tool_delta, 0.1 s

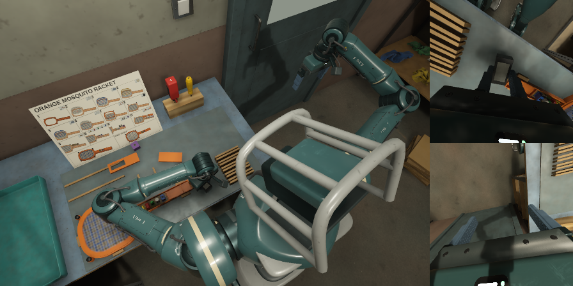R 376 664 611, 0 100 0, -88 0 -48, 110. L -14 908 282, 1 100 0, -70 1 -71, 33. Base. Camera 989, 3 89 46, 100 -3 0

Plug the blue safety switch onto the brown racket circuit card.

R500500500 L491513485500500481467 B500500500
